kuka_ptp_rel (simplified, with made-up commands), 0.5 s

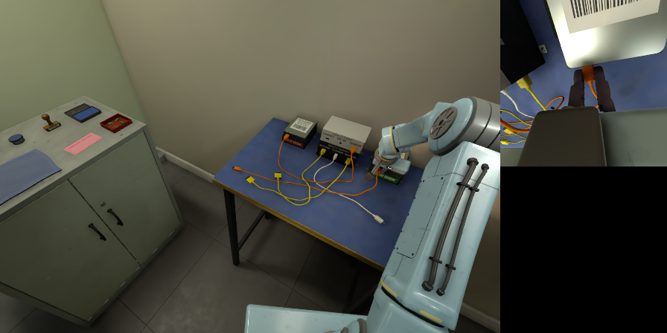R joints 27 48 12 89 -33 31 19, 656 -223 58, 29 -14 -95, -46 -89 0, 14. Torso joints 539. Base. Camera 21 192 679, 70 6 -71, 9 -100 0

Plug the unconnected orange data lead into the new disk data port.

PTP_REL {A1 0.07, A2 -0.22, A3 0.06, A4 0.20, A5 0.03, A6 -0.01, A7 -0.07}
GRIP(29.4)
SET_base({forward -0.3, left 0.2, turn_left 0.02})
